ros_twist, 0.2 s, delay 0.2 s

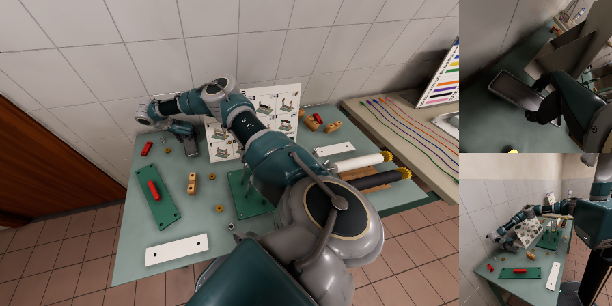R 605 -252 49, -1 -3 -100, -44 -90 3, 51, tips 15 13 124, 24 79 125, 6 79 125, -10 41 57, -22 41 52. Base. Head -44 53. Camera 109 -54 603, 43 -41 -80, -69 -72 0

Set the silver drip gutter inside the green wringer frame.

twist: {linear: {x: -0.135, y: 0.070, z: 0.169}, angular: {x: 0.00, y: -0.02, z: 1.22}}
gripper: {position: 0.037}
thumb: {thumb_x: 0.000, thumb_y: 0.000, thumb_z: 0.000}
index: {index_x: 0.000, index_y: 0.000, index_z: 0.000}
middle: {middle_x: 0.000, middle_y: 0.000, middle_z: 0.000}
ring: {ring_x: -0.005, ring_y: 0.005, ring_z: -0.005}
little: {little_x: 0.000, little_y: 0.000, little_z: 0.000}
cmd_vel: {linear: {x: 0.000, y: 0.000}, angular: {z: 0.00}}
head: {pan: 0.00, tilt: 0.00}
